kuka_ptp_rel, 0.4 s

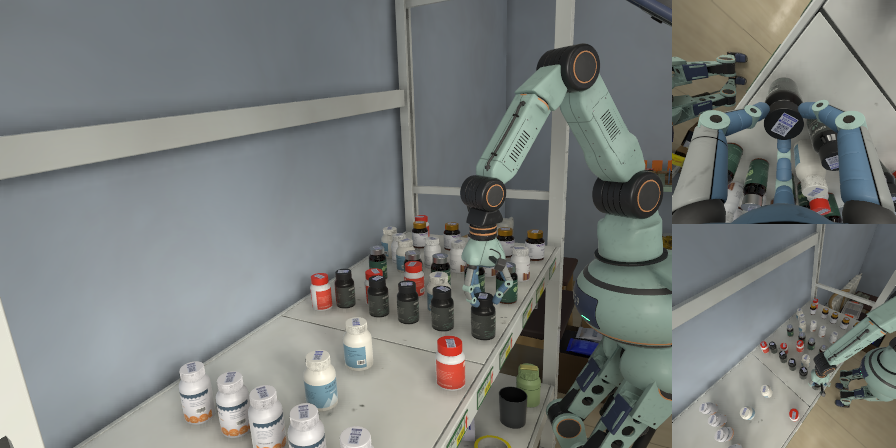R joints -28 21 114 -5 39 50, 378 203 99, 0 0 -100, 95 -31 0, 39, tips 0 -27 146, 23 13 146, -25 14 146. Torso joints 291. Base. Camera 588 1271 601, 11 -96 -27, -99 -9 -8

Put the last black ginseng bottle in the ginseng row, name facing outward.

PTP_REL {A1 -0.16, A2 -1.20, A3 -0.33, A4 0.13, A5 1.51, A6 -0.03}
GRIP(52.6)
SET_thumb({thumb_x 0.0, thumb_y -22.7, thumb_z 5.3})
SET_index({index_x 22.7, index_y 12.8, index_z 6.4})
SET_middle({middle_x -24.6, middle_y 15.1, middle_z 7.4})
